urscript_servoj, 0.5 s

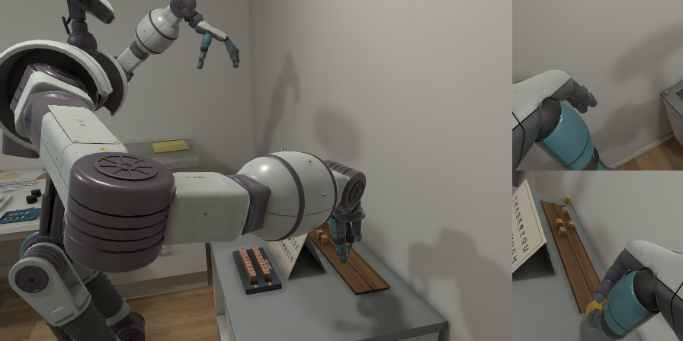R joints 73 70 -72 104 86 -43 -17, 660 -338 146, 2 1 -100, 71 71 2, 0, tips 20 43 152, 24 71 154, 9 54 82. L joints 18 89 37 123 90 -92 32, 480 462 583, 0 0 -100, -100 0 0, 119, tips 21 14 152, 30 -130 154, 6 -130 154. Torso joints 531. Base. Camera 278 -1092 619, 20 93 -30, 97 -22 -3
servoj([1.2747, 1.2151, -1.2638, 1.8113, 1.5071, -0.7514, -0.2887]) # right
rq_move(255) # right
set_thumb([0.020, 0.043, 0.152]) # right
set_index([0.024, 0.071, 0.154]) # right
set_middle([0.009, 0.054, 0.082]) # right
servoj([0.3060, 1.5480, 0.6378, 2.1480, 1.5791, -1.6092, 0.5655]) # left
rq_move(0) # left
set_thumb([0.021, 0.014, 0.152]) # left
set_index([0.030, -0.130, 0.154]) # left
set_middle([0.006, -0.130, 0.154]) # left
set_torso([0.531])
set_base([0.000, 0.000, 0.0000])

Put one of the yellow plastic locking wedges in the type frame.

servoj([1.0196, 1.2494, -1.1223, 2.1875, 0.7272, -0.9036, 0.7642]) # right
set_thumb([0.024, 0.062, 0.146]) # right
set_index([0.028, 0.052, 0.146]) # right
set_middle([0.009, 0.056, 0.079]) # right
servoj([0.3043, 1.5480, 0.6361, 2.1480, 1.5771, -1.6077, 0.5650]) # left
set_base([0.000, 0.000, 0.0001])
